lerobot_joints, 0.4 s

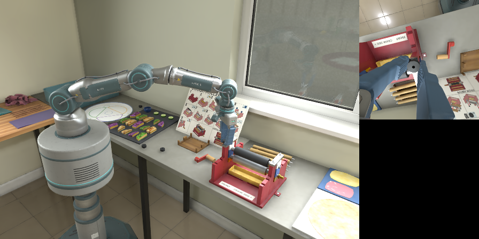R joints 132 66 35 0 79 -29, -483 -574 189, 0 -1 -100, 98 -22 0, 25. Torso joints 215. Base. Camera -1338 200 838, 77 -47 -43, -53 -85 0
{"j1.pos": 131.8, "j2.pos": 65.7, "j3.pos": 35.1, "j4.pos": 0.1, "j5.pos": 78.5, "j6.pos": -29.4, "grip.pos": 27, "t1.pos": 215.0, "forward.pos": 0.0, "left.pos": 0.0, "turn_left.pos": 0.0}

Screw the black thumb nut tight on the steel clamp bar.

{"j1.pos": 131.8, "j2.pos": 69.9, "j3.pos": 26.3, "j4.pos": 0.3, "j5.pos": 83.1, "j6.pos": 23.5, "grip.pos": 16, "t1.pos": 215.1, "forward.pos": 0.0, "left.pos": 0.0, "turn_left.pos": 0.0}
